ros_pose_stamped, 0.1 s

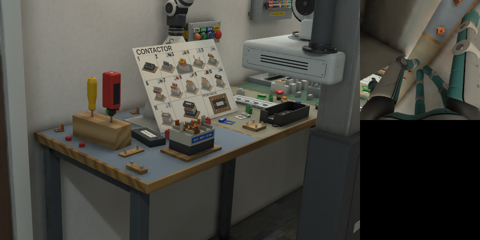R 650 -30 130, -4 4 -100, 91 -40 -6, 14, tips 0 -15 146, 108 -35 134, 8 12 146, -9 12 147, -111 -36 131. Base. Camera -649 1371 548, 64 -71 -30, -73 -68 4
pose: {position: {x: 0.6498, y: -0.0296, z: 0.1297}, orientation: {x: -0.837, y: -0.546, z: 0.008, w: 0.028}}
gripper: {position: 0.0136}
thumb: {thumb_x: 0.0000, thumb_y: -0.0147, thumb_z: 0.1464}
index: {index_x: 0.1081, index_y: -0.0350, index_z: 0.1335}
middle: {middle_x: 0.0083, middle_y: 0.0120, middle_z: 0.1464}
ring: {ring_x: -0.0089, ring_y: 0.0122, ring_z: 0.1470}
little: {little_x: -0.1112, little_y: -0.0363, little_z: 0.1307}
base: {forward: 0.0000, left: 0.0000, turn_left: 0.000}

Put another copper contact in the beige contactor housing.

pose: {position: {x: 0.6515, y: -0.0246, z: 0.1006}, orientation: {x: -0.804, y: -0.593, z: -0.015, w: 0.036}}
gripper: {position: 0.0134}
thumb: {thumb_x: 0.0000, thumb_y: -0.0154, thumb_z: 0.1470}
index: {index_x: 0.1121, index_y: -0.0362, index_z: 0.1295}
middle: {middle_x: 0.0082, middle_y: 0.0120, middle_z: 0.1464}
ring: {ring_x: -0.0087, ring_y: 0.0121, ring_z: 0.1470}
little: {little_x: -0.1134, little_y: -0.0369, little_z: 0.1284}
base: {forward: -0.0001, left: 0.0000, turn_left: 0.000}
